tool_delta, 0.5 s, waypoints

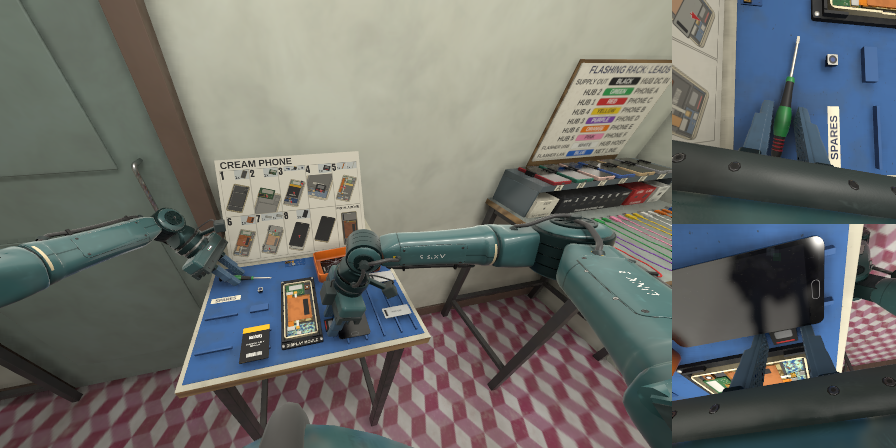R -11 466 283, -28 96 -6, 21 0 -98, 36. L -268 464 413, 56 83 1, 1 0 -100, 24. Base. Camera 480, 0 58 82, 100 0 0

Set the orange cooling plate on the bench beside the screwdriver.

R494498482500498500500 L508500488
